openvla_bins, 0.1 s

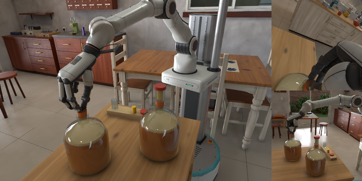R -206 56 703, 1 93 37, -73 26 -63, 2, tips 22 55 177, 34 79 178, 9 79 177, -14 57 94, -30 56 85. Base. Camera 1426, -4 -90 -43

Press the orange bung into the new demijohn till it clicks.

128 129 129 128 128 128 12 128 127 129 128 128 128 128 128 128 128 128 128 128 128 128 128 128 128
